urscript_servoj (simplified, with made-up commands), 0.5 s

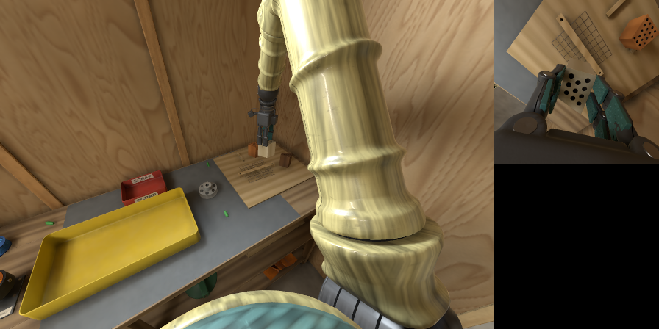R joints 144 7 -26 98 13 -47 116, 713 -508 235, -1 -1 -100, 49 -87 0, 45. Torso joints 684. Base. Head -31 39. Camera 124 -45 683, 66 -41 -63, -52 -85 0
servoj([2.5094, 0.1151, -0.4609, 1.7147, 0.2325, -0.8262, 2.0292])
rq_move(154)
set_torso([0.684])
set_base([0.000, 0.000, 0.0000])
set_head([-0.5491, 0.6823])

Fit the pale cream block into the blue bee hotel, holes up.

servoj([2.5077, 0.1069, -0.4554, 1.7136, 0.2472, -0.8284, 2.0468])
rq_move(164)
